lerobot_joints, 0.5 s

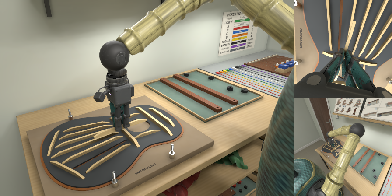R joints 124 5 64 104 -59 -65 6, 591 194 95, 0 -1 -100, 98 -22 0, 6. Torso joints 492. Base. Camera 63 554 501, 66 -60 -45, -68 -73 -2
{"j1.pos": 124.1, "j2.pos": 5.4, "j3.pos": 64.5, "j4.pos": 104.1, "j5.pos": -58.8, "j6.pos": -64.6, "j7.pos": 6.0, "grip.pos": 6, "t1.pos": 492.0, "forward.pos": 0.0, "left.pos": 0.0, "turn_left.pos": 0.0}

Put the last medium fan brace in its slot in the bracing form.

{"j1.pos": 120.1, "j2.pos": -3.6, "j3.pos": 67.4, "j4.pos": 96.7, "j5.pos": -59.8, "j6.pos": -65.5, "j7.pos": -2.2, "grip.pos": 0, "t1.pos": 493.3, "forward.pos": -0.1, "left.pos": 0.1, "turn_left.pos": 0.0}
